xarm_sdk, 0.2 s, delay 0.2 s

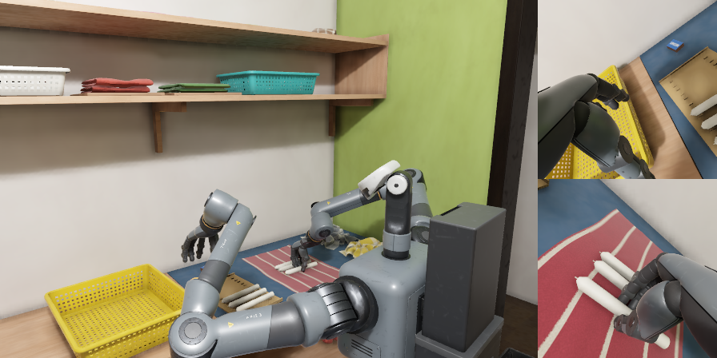R 560 -213 20, 1 -1 -100, 99 -12 1, 13, tips 16 30 124, 25 60 125, 6 60 124, -14 59 121. L 513 247 201, 0 0 -100, -100 0 0, 96, tips 17 13 122, 29 -106 123, 6 -107 125, -18 -107 121. Base. Camera -389 834 663, 72 -67 -20, -69 -73 -2
right.set_servo_cartesian([560.3, -213.5, 20.3, 179.6, 0.4, 83.0])
right.set_gripper_position(118)
right.move_thumb(16.3, 30.3, 123.7)
right.move_index(24.7, 60.0, 124.8)
right.move_middle(5.6, 60.3, 124.0)
right.move_ring(-13.6, 58.8, 120.8)
left.set_servo_cartesian([513.1, 247.5, 200.8, -180.0, 0.1, -90.0])
left.set_gripper_position(850)
left.move_thumb(16.9, 12.7, 121.9)
left.move_index(29.1, -106.0, 123.5)
left.move_middle(5.6, -106.9, 124.6)
left.move_ring(-18.0, -107.0, 121.0)
base.move(0.0, 0.0, 0.0)

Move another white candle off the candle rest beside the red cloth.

right.set_servo_cartesian([561.5, -214.1, 17.7, 179.7, 0.3, 83.0])
right.set_gripper_position(0)
right.move_thumb(17.4, 42.7, 120.3)
right.move_index(24.2, 53.7, 123.0)
right.move_middle(5.6, 59.3, 124.0)
right.move_ring(-13.6, 55.8, 118.8)
left.set_servo_cartesian([513.2, 247.5, 200.8, -180.0, 0.1, -90.0])
